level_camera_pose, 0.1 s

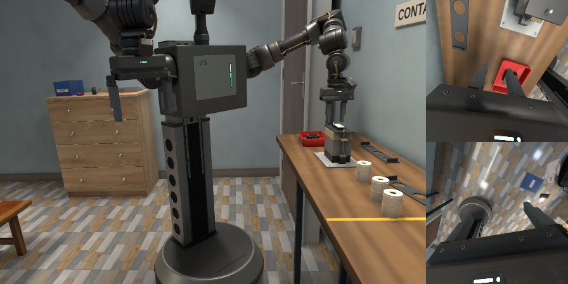R -158 96 630, 0 100 0, -78 0 -63, 110. L 456 230 1073, 0 100 -1, -100 0 5, 40. Base. Camera 1160, -1 27 96, 100 5 0
R460524408500600500422500437110 L614557518500600499400500505040 B500500500

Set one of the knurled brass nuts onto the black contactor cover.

R461524408500600500422500437110 L618563530500600500400500504040
